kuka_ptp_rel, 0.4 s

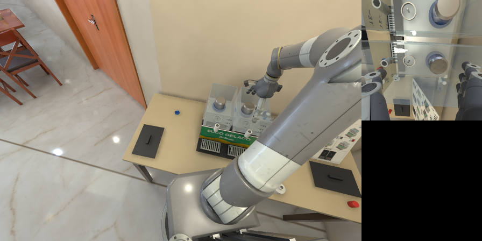R joints 63 27 32 103 -35 65 -19, 472 -326 303, -2 1 -100, 92 -39 -2, 152, tips 0 -98 170, 30 103 172, 0 103 172, -30 103 172. Torso joints 823. Base. Camera 11 146 921, 56 -8 -82, -15 -99 0

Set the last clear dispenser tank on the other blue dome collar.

PTP_REL {A1 -0.18, A2 0.52, A3 -0.25, A4 0.18, A5 -0.07, A6 -0.78, A7 0.43}
SET_thumb({thumb_x 0.0, thumb_y 15.6, thumb_z 10.2})
SET_index({index_x 0.0, index_y -13.2, index_z 7.5})
SET_middle({middle_x 0.0, middle_y -13.2, middle_z 7.5})
SET_ring({ring_x 0.0, ring_y -13.3, ring_z 7.5})
